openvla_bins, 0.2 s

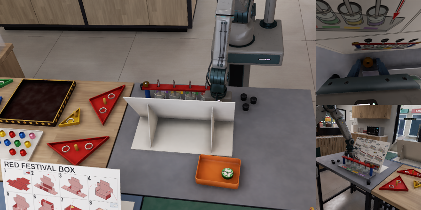R 267 39 1631, 10 71 70, -98 -5 19, 46. Base. Camera 1202, -10 -71 -69

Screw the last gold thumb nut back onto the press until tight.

128 128 128 128 128 128 1 128 128 128
